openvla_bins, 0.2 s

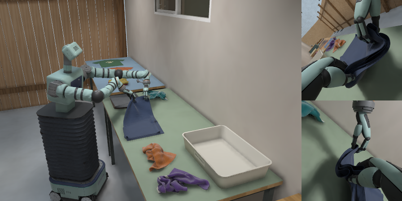R -171 0 2095, 8 92 39, 100 -7 -4, 0, tips 13 52 100, 18 65 105, 3 64 106. L -44 -25 2148, 3 94 34, -3 -34 94, 0, tips 15 -54 99, 18 -67 105, 4 -66 105. Base. Camera 939, -3 -92 -38

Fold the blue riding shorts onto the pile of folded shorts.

129 110 115 128 126 127 0 128 128 128 128 128 128 128 128 128 129 111 115 128 126 127 0 128 128 128 128 128 128 128 128 128 128 128 128
